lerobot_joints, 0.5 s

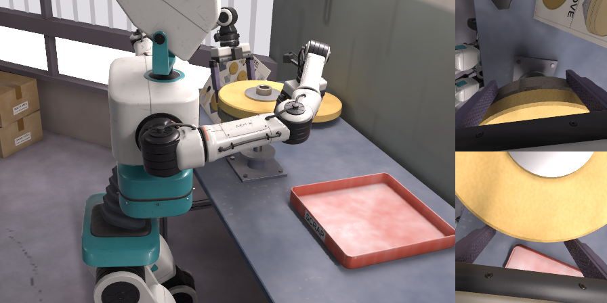R joints 95 -7 -74 60 -82 95 134, 455 137 214, -12 24 -96, 90 43 0, 128. L joints 101 95 -77 117 111 -99 -37, 334 391 217, 12 -25 -96, 90 44 0, 128. Torso joints 325. Base. Camera -16 -1301 913, 17 87 -47, 98 -17 4
{"right_j1.pos": 95.1, "right_j2.pos": -7.1, "right_j3.pos": -74.0, "right_j4.pos": 59.6, "right_j5.pos": -81.6, "right_j6.pos": 95.2, "right_j7.pos": 133.6, "right_grip.pos": 100, "left_j1.pos": 101.1, "left_j2.pos": 95.0, "left_j3.pos": -77.4, "left_j4.pos": 117.3, "left_j5.pos": 111.1, "left_j6.pos": -98.7, "left_j7.pos": -37.1, "left_grip.pos": 100, "t1.pos": 325.3, "forward.pos": 0.0, "left.pos": 0.0, "turn_left.pos": 0.0}

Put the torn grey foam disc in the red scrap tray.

{"right_j1.pos": 94.5, "right_j2.pos": 4.4, "right_j3.pos": -72.2, "right_j4.pos": 66.8, "right_j5.pos": -79.7, "right_j6.pos": 96.0, "right_j7.pos": 134.0, "right_grip.pos": 100, "left_j1.pos": 99.9, "left_j2.pos": 79.6, "left_j3.pos": -76.1, "left_j4.pos": 115.1, "left_j5.pos": 111.3, "left_j6.pos": -94.5, "left_j7.pos": -28.7, "left_grip.pos": 100, "t1.pos": 325.4, "forward.pos": 0.0, "left.pos": 0.0, "turn_left.pos": 0.0}
